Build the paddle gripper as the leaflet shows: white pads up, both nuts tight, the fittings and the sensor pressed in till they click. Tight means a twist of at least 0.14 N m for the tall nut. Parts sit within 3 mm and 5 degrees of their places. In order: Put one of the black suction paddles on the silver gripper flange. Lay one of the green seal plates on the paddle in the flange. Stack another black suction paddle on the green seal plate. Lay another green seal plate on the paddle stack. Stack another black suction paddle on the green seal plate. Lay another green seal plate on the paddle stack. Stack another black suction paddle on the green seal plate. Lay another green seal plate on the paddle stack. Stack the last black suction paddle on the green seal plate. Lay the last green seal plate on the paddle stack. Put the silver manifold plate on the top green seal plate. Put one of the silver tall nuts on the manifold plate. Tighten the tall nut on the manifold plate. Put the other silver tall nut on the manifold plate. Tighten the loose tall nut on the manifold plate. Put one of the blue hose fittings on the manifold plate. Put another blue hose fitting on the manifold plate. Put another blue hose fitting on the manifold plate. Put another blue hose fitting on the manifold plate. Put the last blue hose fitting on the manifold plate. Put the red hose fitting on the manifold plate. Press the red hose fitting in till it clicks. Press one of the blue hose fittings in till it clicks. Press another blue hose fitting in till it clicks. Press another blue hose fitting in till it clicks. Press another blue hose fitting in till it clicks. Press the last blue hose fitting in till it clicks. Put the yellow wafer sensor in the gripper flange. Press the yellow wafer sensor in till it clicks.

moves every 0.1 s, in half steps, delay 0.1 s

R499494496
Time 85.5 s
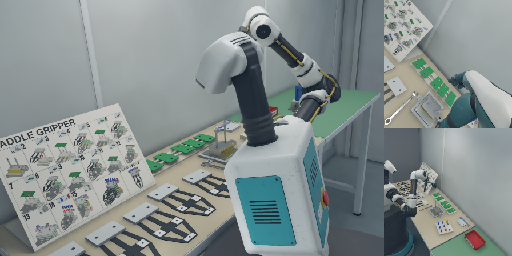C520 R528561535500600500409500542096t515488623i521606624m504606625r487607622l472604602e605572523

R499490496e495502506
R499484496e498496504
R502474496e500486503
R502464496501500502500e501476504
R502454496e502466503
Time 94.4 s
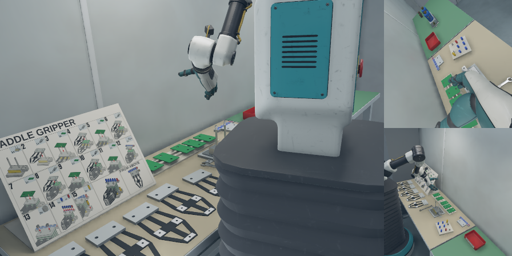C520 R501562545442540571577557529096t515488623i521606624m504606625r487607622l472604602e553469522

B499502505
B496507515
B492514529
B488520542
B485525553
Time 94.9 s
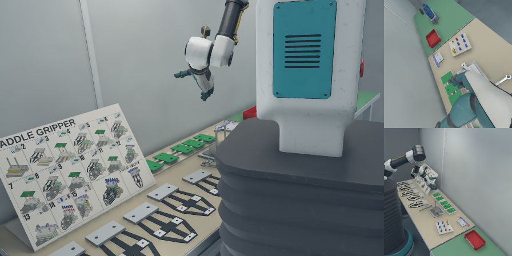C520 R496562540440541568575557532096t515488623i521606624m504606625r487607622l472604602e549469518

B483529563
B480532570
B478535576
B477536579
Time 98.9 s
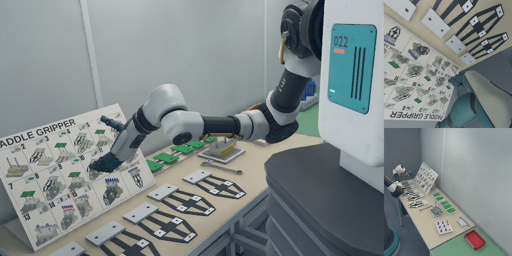C520 R441578448413502549481590462096t515488623i521606624m504606625r487607622l472604602e554576459

R489524489445538537500
R490524487444540538500
R492520486445538540500
R493520488446538539500
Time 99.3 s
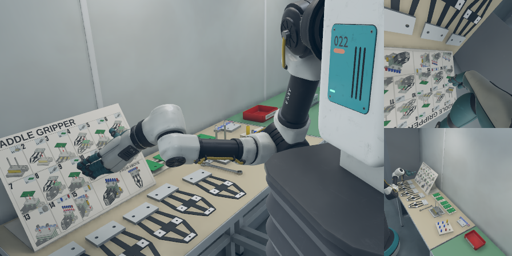C520 R439583447429505570448563442096t515488623i521606624m504606625r487607622l472604602e557586445

R493518488446538539500
R493518488445538540500
R493518488448538540500
R494518489449536539500
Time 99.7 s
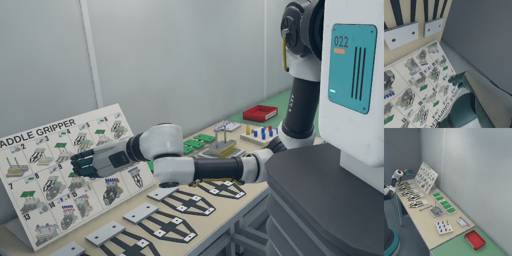C520 R439588445446517582421523443096t515488623i521606624m504606625r487607622l472604602e557590434

R494516489449538539500
R497516490449538542500
R497516490450540543500
R497518490451540545500
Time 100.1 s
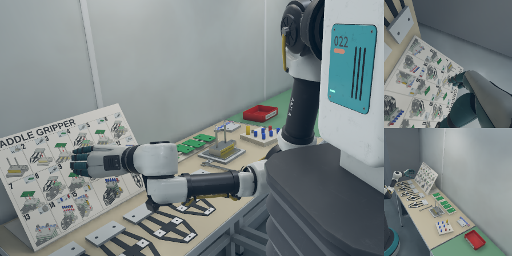C520 R438592444461534586408484464096t515488623i521606624m504606625r487607622l472604602e555592426

R496518488451542545500
R497518490454542545500
R497518490455544547500
R500520490455546547500
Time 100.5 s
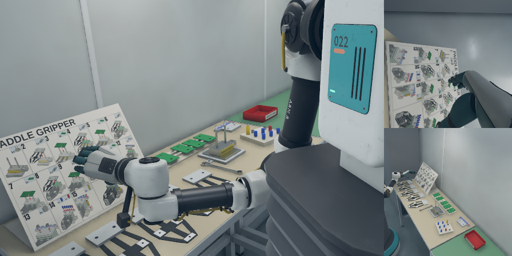C520 R438597442472551581413451501096t515488623i521606624m504606625r487607622l472604602e550593418

R500520490455546547500
R500520490457546546500
R500520490460546546500
R500522490459548545500
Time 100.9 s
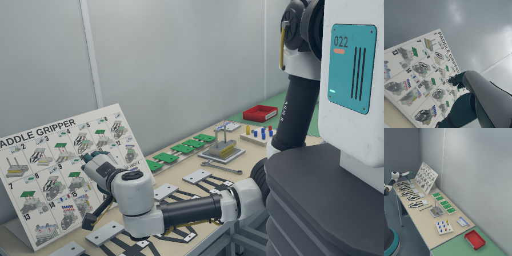C520 R438602440477566571438433542096t515488623i521606624m504606625r487607622l472604602e543593410

R501522492459550545500
R501522492459550545500
R503524490460550543500
R503526490460552543500
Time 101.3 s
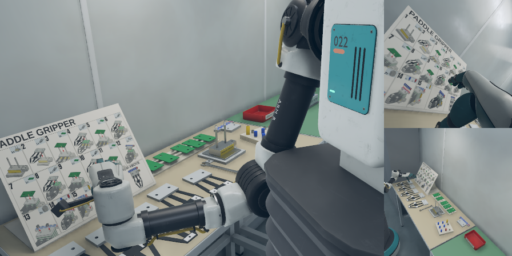C520 R438607438476577558478437574096t515488623i521606624m504606625r487607622l472604602e534591404

R504528492460552543500
R504528492461552540500
R504530492459552539500
R504532492461554538500
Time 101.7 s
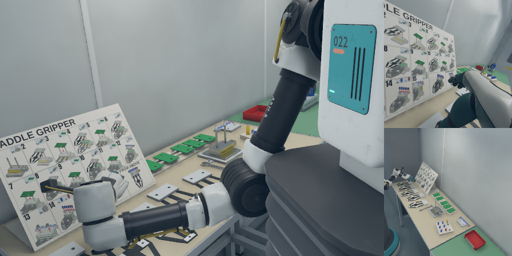C520 R438614436470584545523460589096t515488623i521606624m504606625r487607622l472604602e526588401

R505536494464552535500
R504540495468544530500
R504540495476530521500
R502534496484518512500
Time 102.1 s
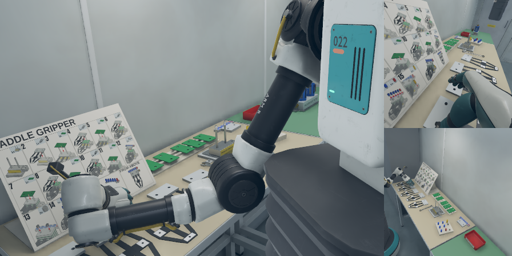C520 R438622435464586535558491581096t515488623i521606624m504606625r487607622l472604602e520585401

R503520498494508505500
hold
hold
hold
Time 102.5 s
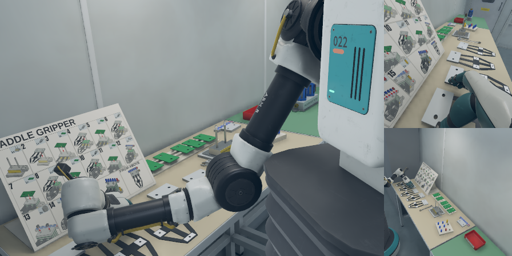C520 R438627434462586533565500576096t515488623i521606624m504606625r487607622l472604602e519584401

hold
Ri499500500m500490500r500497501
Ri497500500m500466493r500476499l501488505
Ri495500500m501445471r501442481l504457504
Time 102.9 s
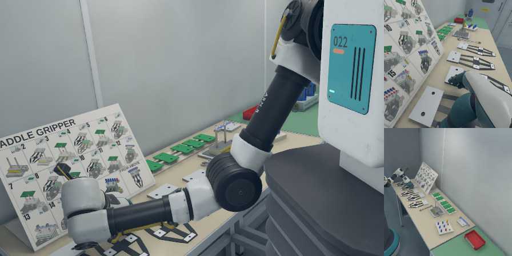C520 R438627434462586533565500576096t515488623i521606624m504604625r487606622l472604602e519584401

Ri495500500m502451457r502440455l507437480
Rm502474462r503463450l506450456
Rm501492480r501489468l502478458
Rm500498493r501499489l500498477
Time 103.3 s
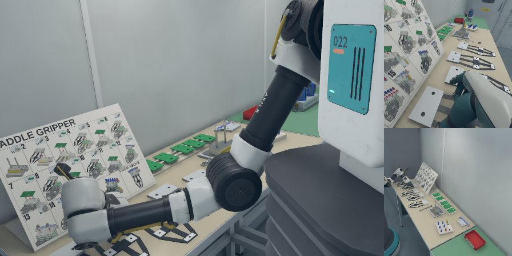C520 R438627435462586533565500576072t515488623i515605624m506545585r489540581l478540585e519584401

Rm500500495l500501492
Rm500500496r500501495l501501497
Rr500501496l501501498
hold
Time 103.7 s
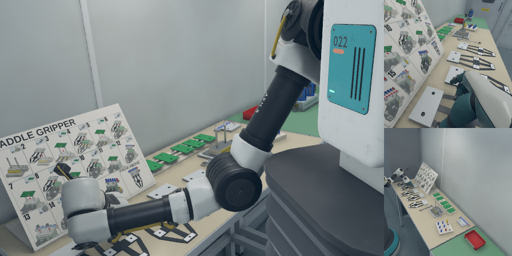C520 R438627435462586533565500576072t515488623i515605624m506544575r490540569l478538561e519584401

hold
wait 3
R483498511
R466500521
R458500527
